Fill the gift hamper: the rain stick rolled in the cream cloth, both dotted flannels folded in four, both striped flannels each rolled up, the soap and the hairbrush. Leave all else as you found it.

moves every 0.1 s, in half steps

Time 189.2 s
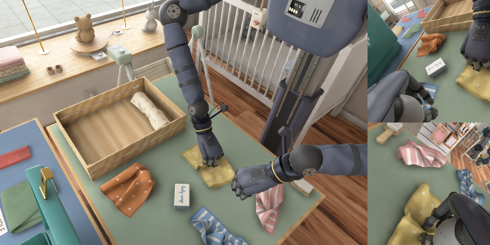C547 R530700385500600500549500413000t514532624i519547624m507543570r490540563l479539556e491592451 L547672343500600509600500500000t515464625i516443626m506457575r490460566l478461560e649607332

R500508502m500500497r500500497l500500498
Rm500500497l500500498
Rt503515496i502489495m500500497r500501497l500500498
R498510502m500500497r500501497l500501498
hold
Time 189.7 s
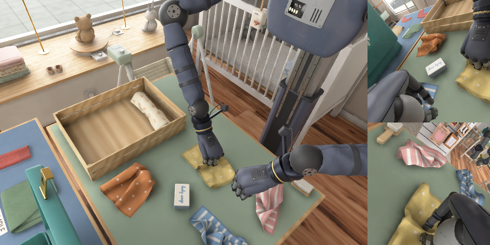C547 R530700385500600500549500413000t513532624i517547624m507543565r490541558l479540552e491593452 L547672343500600509600500500000t515464625i516443626m506457575r490460566l478461560e649607332

R498508502m500501498r500501498l500501499
Rl500501499
Rm500501499r500501499
Rm500501499r499502499
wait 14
R498502500t504520494i503483492
Rt504522493i504481491
R498498500t504522492i504480490
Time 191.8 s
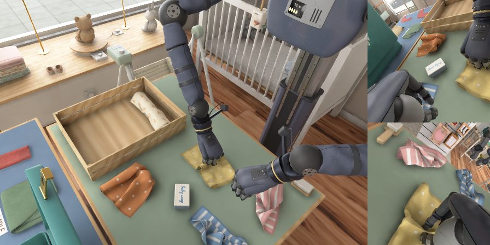C547 R530700385500600500549500413000t513533624i517548625m507545563r489543556l478542551e491593452 L547672343500600509600500500000t515464625i516443626m506457575r490460566l478461560e649607332

R500490502t504522492
R498484500
R498480500
R500478502
R500476502
